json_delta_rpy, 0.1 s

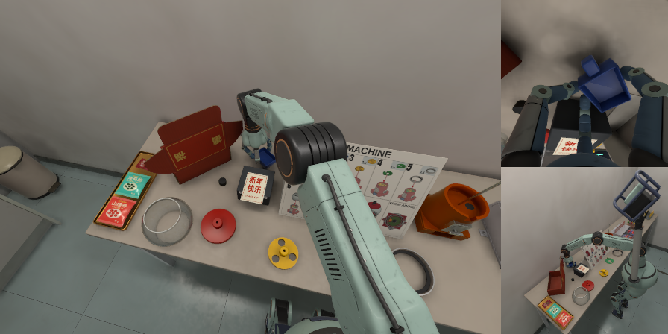R 550 316 48, -8 -11 -99, -16 -98 12, 47, tips 0 -15 145, 54 34 147, -13 9 145. Base. Camera 42 226 736, 55 12 -83, 22 -98 0

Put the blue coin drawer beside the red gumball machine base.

{"arm": {"position": {"x": -0.6, "y": -5.3, "z": 16.9}, "rotation": {"roll": 0.3, "pitch": 0.0, "yaw": 2.0}, "grip": 0.23}}
